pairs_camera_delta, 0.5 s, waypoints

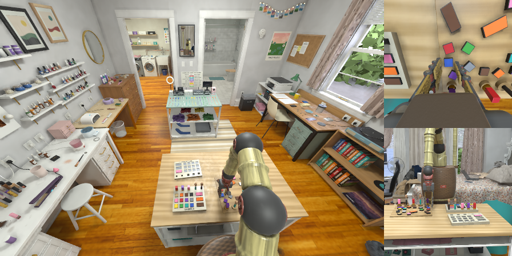R 245 526 1028, 0 80 60, 100 -6 8, 35. Base. Camera 1092, 0 -79 -61

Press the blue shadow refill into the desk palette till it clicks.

position x=+1 y=+9 z=+8 rotation rx=+0.3 ry=+0.0 rz=+0.0 | base forward=+0 left=+0 turn_left=+0.0
